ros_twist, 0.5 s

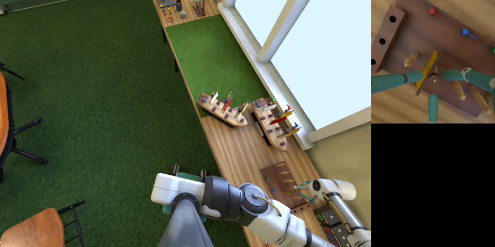R 160 -656 118, -1 0 -100, 86 51 -1, 35, tips 0 -24 199, 21 12 199, -20 12 199. Base. Camera 27 -1 1192, 35 8 -93, 21 -98 -1

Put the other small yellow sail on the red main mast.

twist: {linear: {x: -0.001, y: 0.000, z: -0.025}, angular: {x: 0.01, y: 0.00, z: 0.00}}
gripper: {position: 0.034}
thumb: {thumb_x: 0.000, thumb_y: 0.002, thumb_z: 0.000}
index: {index_x: -0.002, index_y: -0.001, index_z: 0.000}
middle: {middle_x: 0.002, middle_y: -0.002, middle_z: 0.000}
cmd_vel: {linear: {x: 0.000, y: 0.000}, angular: {z: 0.000}}
